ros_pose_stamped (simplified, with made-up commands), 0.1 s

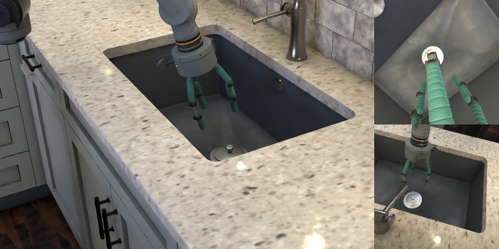R 641 -250 818, 24 -7 -97, -1 -100 7, 95. Camera 0 -1483 1608, 36 78 -51, 90 -44 -5
pose: {position: {x: 0.6413, y: -0.2500, z: 0.8182}, orientation: {x: 0.992, y: -0.001, z: 0.122, w: 0.037}}
gripper: {position: 0.0946}

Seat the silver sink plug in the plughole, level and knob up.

pose: {position: {x: 0.6303, y: -0.2484, z: 0.8436}, orientation: {x: 0.991, y: -0.002, z: 0.126, w: 0.034}}
gripper: {position: 0.1280}
